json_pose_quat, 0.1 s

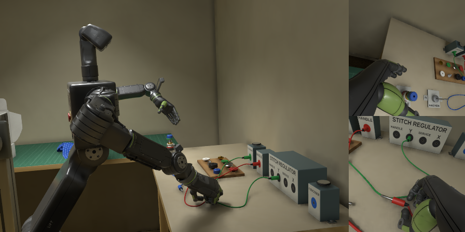R 335 -386 3, 13 44 -89, 96 -28 0, 8, tips 18 30 107, 18 64 108, 6 43 74, -10 41 66, -21 39 60. L 443 366 194, -24 -83 -51, -88 -3 47, 96, tips 15 12 123, 21 -106 124, 4 -106 125, -13 -107 122, -28 -104 102. Base. Camera -111 -1498 471, 30 94 -14, 95 -31 -5
{"right": {"position": [0.335, -0.386, 0.003], "rotation": [0.141, -0.777, -0.584, -0.188], "gripper": 0.008, "thumb": [0.018, 0.030, 0.107], "index": [0.018, 0.064, 0.108], "middle": [0.006, 0.043, 0.074], "ring": [-0.010, 0.041, 0.066], "little": [-0.021, 0.039, 0.060]}, "left": {"position": [0.443, 0.366, 0.194], "rotation": [0.464, 0.697, -0.518, 0.175], "gripper": 0.096, "thumb": [0.015, 0.012, 0.123], "index": [0.021, -0.106, 0.124], "middle": [0.004, -0.106, 0.125], "ring": [-0.013, -0.107, 0.122], "little": [-0.028, -0.104, 0.102]}, "base": [0.000, 0.000, 0.000]}

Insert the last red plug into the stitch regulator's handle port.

{"right": {"position": [0.335, -0.387, -0.002], "rotation": [0.140, -0.777, -0.584, -0.188], "middle": [0.006, 0.043, 0.073], "ring": [-0.010, 0.041, 0.065]}}
